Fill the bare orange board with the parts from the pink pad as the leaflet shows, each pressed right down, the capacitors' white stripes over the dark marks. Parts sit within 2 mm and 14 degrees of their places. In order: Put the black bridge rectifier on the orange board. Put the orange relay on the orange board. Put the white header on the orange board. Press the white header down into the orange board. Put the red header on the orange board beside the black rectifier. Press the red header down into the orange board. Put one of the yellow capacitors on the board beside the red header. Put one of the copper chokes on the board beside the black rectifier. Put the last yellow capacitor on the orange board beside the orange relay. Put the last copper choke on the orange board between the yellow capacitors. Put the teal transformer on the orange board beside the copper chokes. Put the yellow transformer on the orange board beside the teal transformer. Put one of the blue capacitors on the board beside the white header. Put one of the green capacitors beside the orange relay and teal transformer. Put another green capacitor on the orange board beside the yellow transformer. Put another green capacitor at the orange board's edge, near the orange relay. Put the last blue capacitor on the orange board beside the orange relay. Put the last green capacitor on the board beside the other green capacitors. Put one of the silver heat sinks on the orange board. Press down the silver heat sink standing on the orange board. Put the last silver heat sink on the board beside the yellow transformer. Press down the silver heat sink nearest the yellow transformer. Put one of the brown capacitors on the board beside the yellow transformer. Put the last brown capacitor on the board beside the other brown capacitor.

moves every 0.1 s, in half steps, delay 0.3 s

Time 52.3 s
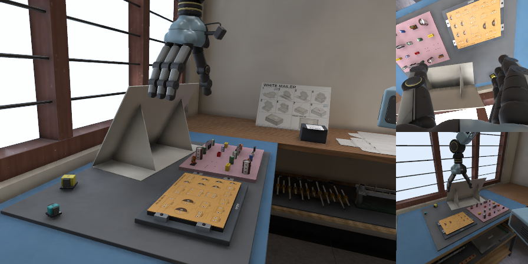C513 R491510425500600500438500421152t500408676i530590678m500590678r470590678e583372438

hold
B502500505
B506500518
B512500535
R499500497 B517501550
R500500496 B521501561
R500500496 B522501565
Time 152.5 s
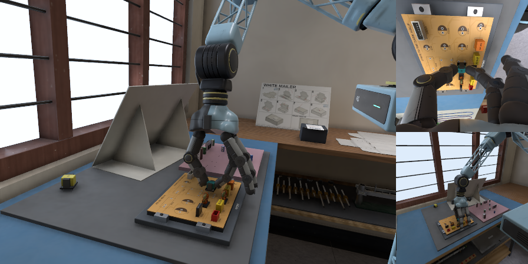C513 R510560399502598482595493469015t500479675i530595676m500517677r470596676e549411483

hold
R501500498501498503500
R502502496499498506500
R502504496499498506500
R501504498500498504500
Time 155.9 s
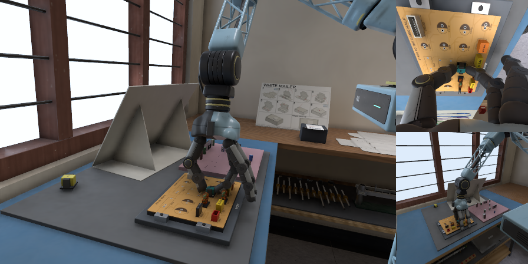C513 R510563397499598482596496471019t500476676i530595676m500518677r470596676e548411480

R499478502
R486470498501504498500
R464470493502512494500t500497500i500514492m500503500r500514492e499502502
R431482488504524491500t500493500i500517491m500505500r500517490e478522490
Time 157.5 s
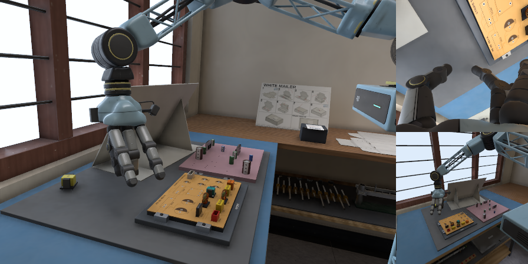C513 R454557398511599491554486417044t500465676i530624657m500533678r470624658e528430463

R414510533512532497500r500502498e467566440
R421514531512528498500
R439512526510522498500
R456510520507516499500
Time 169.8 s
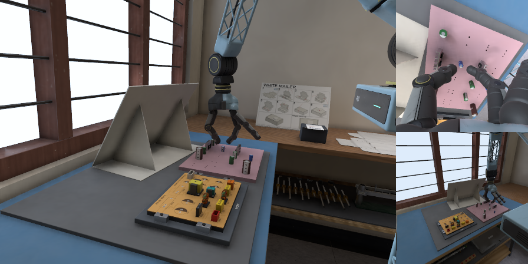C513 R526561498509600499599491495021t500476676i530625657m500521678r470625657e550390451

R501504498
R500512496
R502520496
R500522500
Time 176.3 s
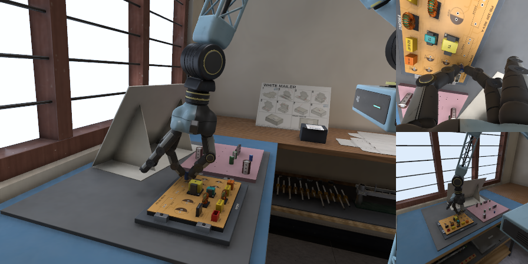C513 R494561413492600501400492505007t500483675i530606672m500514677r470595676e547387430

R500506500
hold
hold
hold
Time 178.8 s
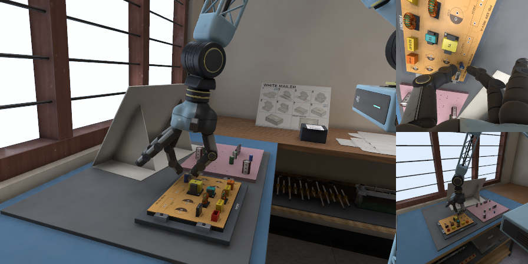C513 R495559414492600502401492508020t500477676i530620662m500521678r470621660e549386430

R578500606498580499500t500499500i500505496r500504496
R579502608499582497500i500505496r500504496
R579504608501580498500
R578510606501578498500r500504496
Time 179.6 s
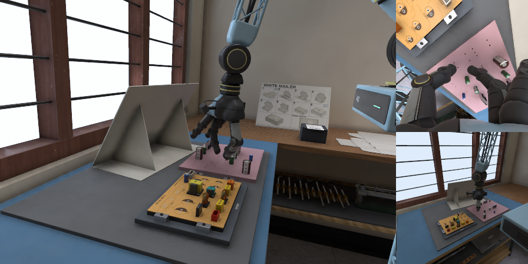C513 R520557449496600505446494584024t500475676i530624657m500523678r470622660e559378439

Rr500503497
R498500499
R499500502
R501500503r500503497
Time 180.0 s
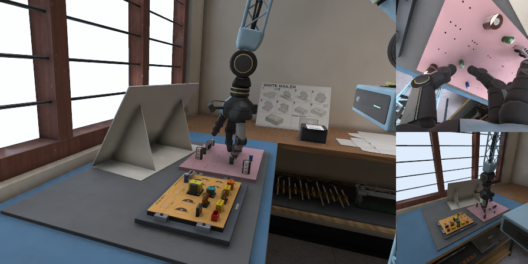C513 R531559463498600507479493598025t500475676i530625657m500523678r470621660e560379444

R500504500
R498512499500498500500r500503497
R497520501r500503497
R497524501r500503497
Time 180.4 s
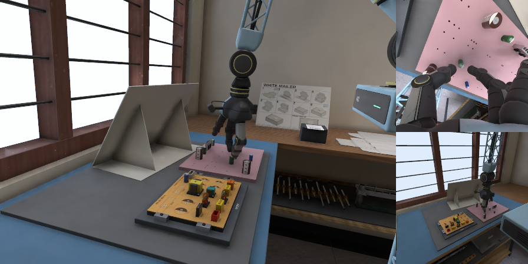C513 R531559463499600507479492598025t500475676i530625657m500523678r470620661e559379443

R500520500r500503497
R501514498r500503497
R500506500t500503500m500497500r500508493
Rt500504500m500495500
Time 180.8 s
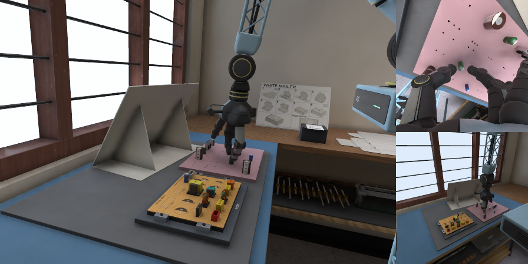C513 R530563463499600507479493597025t500475676i530625657m500523678r470617663e556382444

Rt500504500
Rt500504500m500495500
Rt500501500m500499500
Rt500503499i500498501m500494498r500502498
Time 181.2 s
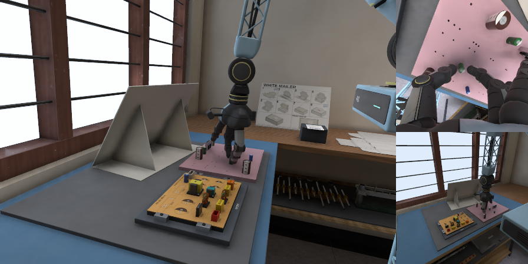C513 R530565463499600507479492597021t500477676i530625657m500521678r470619662e554383444

Rt500507498i500495504m500489496r500498501
Rt500510497i500493506m500485495r500494505
R500498500t500508497i500492506m500490496r500493506
R500494500i500492506m500489496r500494504
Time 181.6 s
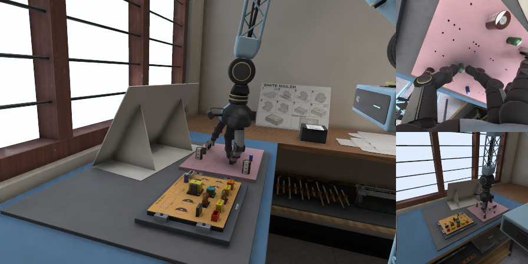C513 R530565463499600507479492597014t500479676i530624657m500517678r470622660e554383444

R500486500i500492506r500495503
R500474500t500508497i500492505r500496503
R497464492i500492505m500488495r500493504
R493462475i500492505
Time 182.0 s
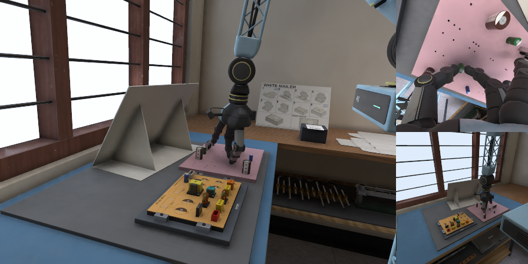C513 R530564463499600507479492597010t500481675i530615665m500515677r470612667e555383444

R483470449i500492505r500497502e517478461
R475486417i500492505r500496502e498490440
R465496394i500493503m500487495e485498419
R462500381i500496502r500498501e481504407
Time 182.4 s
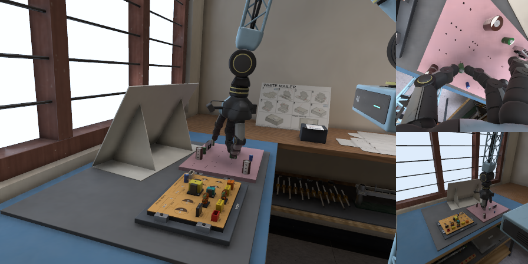C513 R530558461498600507479492597010t500481675i530606671m500515677r470604672e560378441

R461502379i500497501r500498501e484506406
R461504379500500500500e485510409
R462506381e487514414
R462510386e487516418
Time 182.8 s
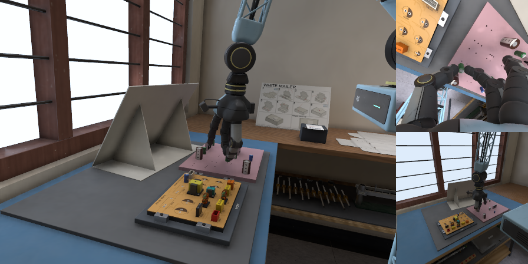C513 R523556442499600508479492597010t500481675i530597675m500515677r470601674e558377426

R470510404500500500500i500499500r500498501e490518432
R477508431e494514454
R489504460e497508477
hold
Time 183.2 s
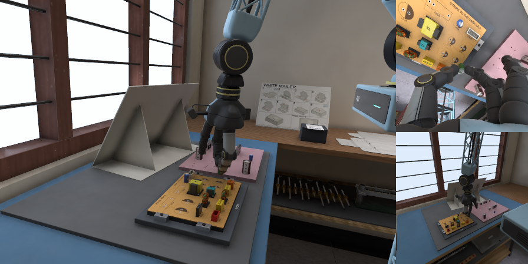C513 R516558418499600508479492597010t500481675i530596676m500515677r470600675e555379407

hold
R500500500
R500500500
hold
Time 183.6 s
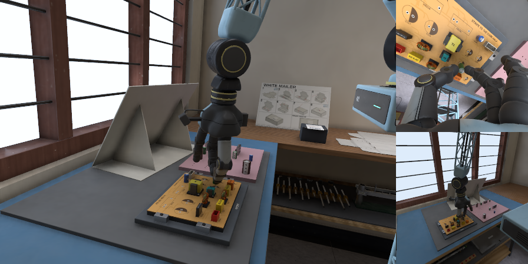C513 R513559408499600509479491597010t500481675i530594676m500515677r470598675e555381400

R499502502498496499500
R498504504499492497500
R500504504499494497500
R501504503
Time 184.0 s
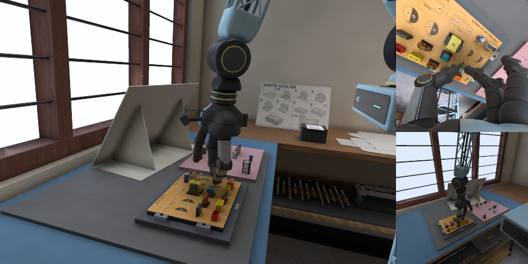C513 R513559408499600508479492597010t500481675i530594676m500515677r470598675e555381401

hold
hold
hold
R500500500
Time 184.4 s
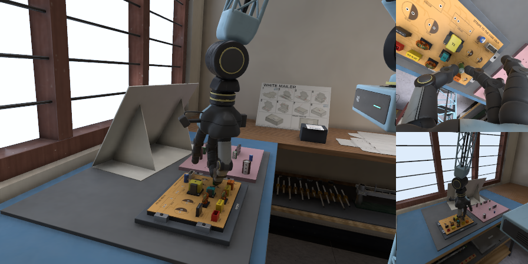C513 R513560408500600507475493597010t500481675i530594676m500515677r470598675e553382403

R500502500
hold
R502504501
R502506501
R502508501
R500506500
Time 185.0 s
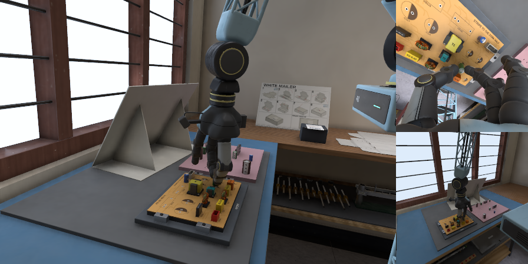C513 R513560408500600507475493597010t500481675i530594676m500515677r470598675e553382403

hold
hold
hold
R500504500
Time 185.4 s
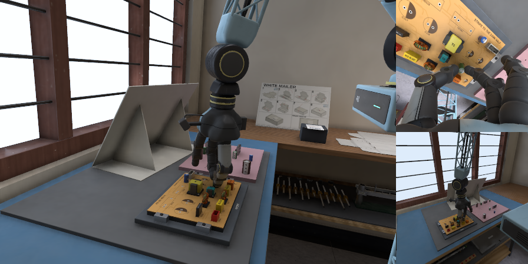C513 R513561408500600507475493597010t500481675i530594676m500515677r470598675e552383402

R500506500
hold
R500500500t500506498m500491497
Rt500502499m500497499
Rt500499500m500501500
hold
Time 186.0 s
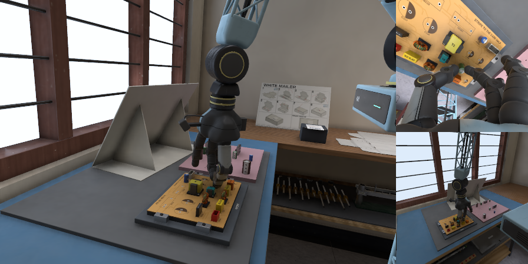C513 R513562408500600507475493597010t500481675i530594676m500515677r470598675e552384402

Rt500499500
Rt500499500m500501500
Rt500497500m500503500
Rt500497500
Ri500504498r500503498
Ri500515492m500502500r500514491
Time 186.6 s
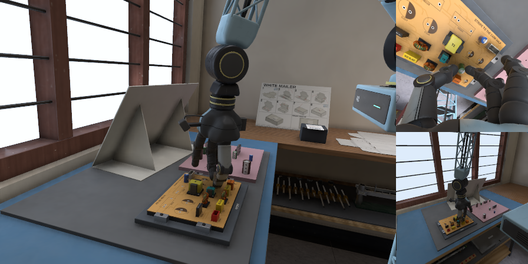C513 R513562408500600507475493597014t500479675i530594676m500517678r470598675e552384402

Ri500517491m500502500r500520487
R500492500i500520487
R501480503500502500500i500516489r500513491
R505464518500510500500i500511491m500501500r500508493
R512454538500520500500t500498500i500507495m500502500r500506495
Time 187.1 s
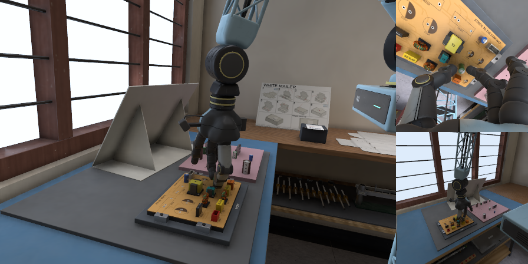C513 R513562408500600507475493597020t500477675i530606670m500520678r470610668e552384402

R524460571499538502500
R532472601497554501500i500502498
R536486618498564499500
R537494625498568499500
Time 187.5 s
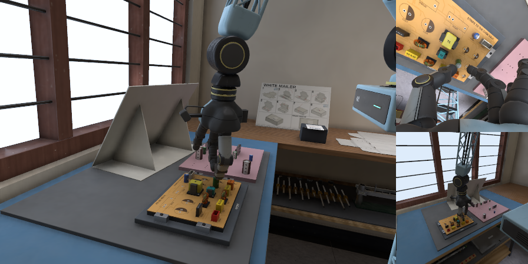C513 R514556411500600508482493598022t500476675i530622659m500522678r470623659e557379405

R540500624500568500500i500501499
R541502627503568499500e500500565
R541506627503568499500e496506566
R539514626503568499500
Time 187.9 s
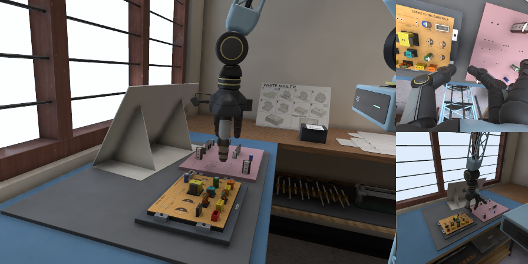C513 R521552433502600506524494597025t500475675i530624657m500523678r470625657e560375417

R539526621503566499500
R536534614503562499500
R528530586503548499500
R518520558503530499500
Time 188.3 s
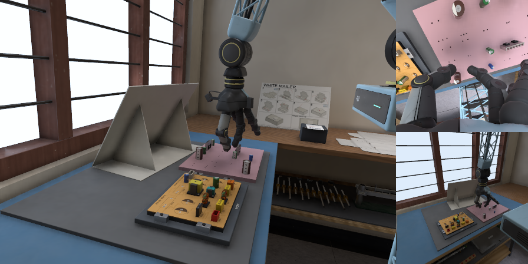C513 R529553459505600505566493574025t500475675i530625657m500523678r470625657e560376431

R509510526503514499500
R503504508
hold
hold
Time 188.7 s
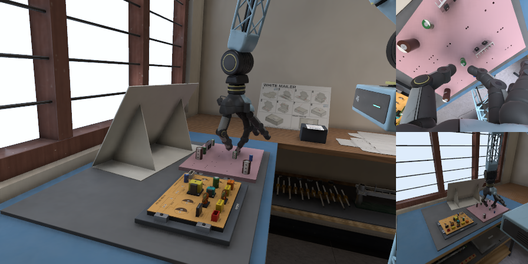C513 R535559477507600503588492547025t500475675i530625657m500523678r470625657e555382442

hold
hold
R498508499
R498516499499498502500
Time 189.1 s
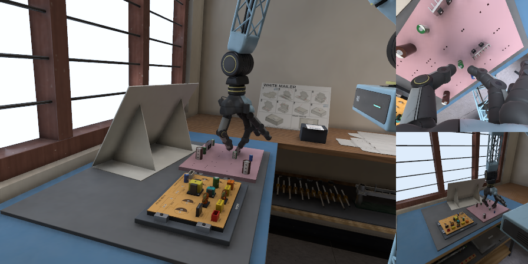C513 R535559478508600504589491545025t500475675i530625657m500523678r470625657e555382442

R498524499
R502524501
R501518498
R500510500t500501500m500499500
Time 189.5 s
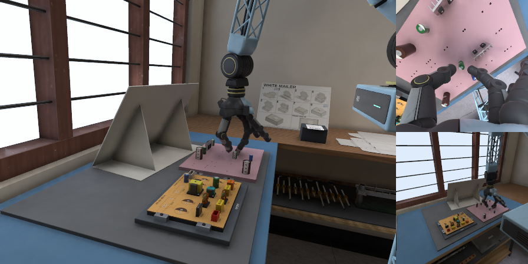C513 R535562478507600504588492546025t500475675i530625657m500523678r470625657e554383443

R500504500t500504500m500496500
hold
Rt500504500m500496500
Rt500504500m500496500
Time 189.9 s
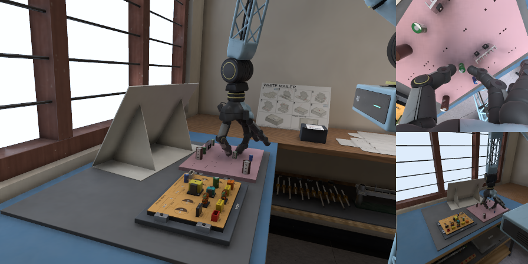C513 R535565478507600504588492546024t500475675i530625657m500523678r470625657e552386446

hold
Ri500499501m500496499r500499501
Rt500505498i500496504m500491496r500496504
Rt500508497i500493506m500486494r500493506
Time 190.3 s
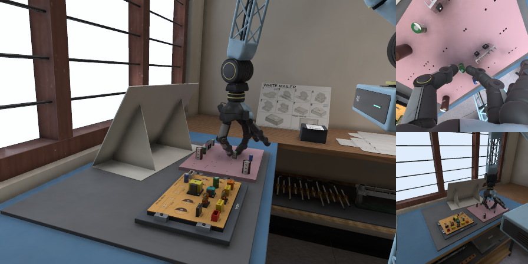C513 R535565478507600504588492546015t500480675i530625657m500518678r470625657e552386446

Ri500492506r500491508
Rt500508497i500492506m500488496r500491507
R500496500i500492506m500489496r500493505
R500490500i500492505r500494504
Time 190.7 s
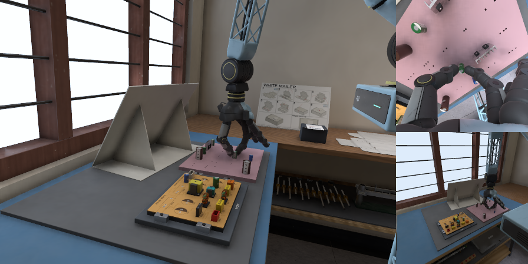C513 R535565478507600504588492546011t500481675i530621660m500515677r470621661e552386446

R500478500i500492505r500495504
R501468498500498500500t500508497i500492505r500494504
R497462492500488500500i500492505
R493466482498476499500i500492505r500498501
